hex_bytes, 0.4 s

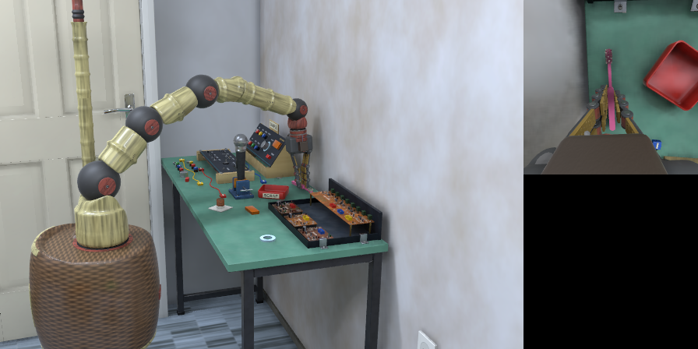R 151 679 2267, 8 100 -5, -93 6 -36, 12. Base. Camera 707, 0 27 96, 100 0 0

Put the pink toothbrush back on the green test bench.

7F78028148027EC7FDC16800800800
